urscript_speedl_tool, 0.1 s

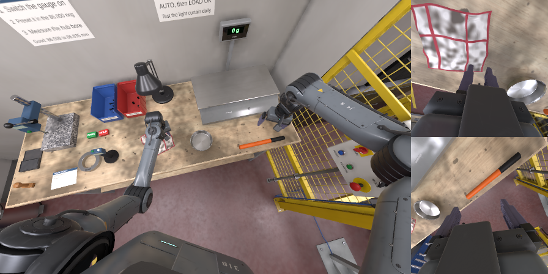R 329 634 311, 0 100 0, 96 0 -28, 94. L -251 804 329, 0 100 0, 92 -1 39, 28. Base. Camera 902, 0 93 36, 100 0 0

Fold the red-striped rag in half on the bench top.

speedl(in_tool([0.000, 0.000, 0.000, 0.00, 0.00, 0.00]), a=5) # right
rq_move(0) # right
speedl(in_tool([0.000, 0.015, -0.008, 0.00, 0.00, 0.00]), a=5) # left
rq_move(178) # left
set_base([0.000, 0.000, 0.00])
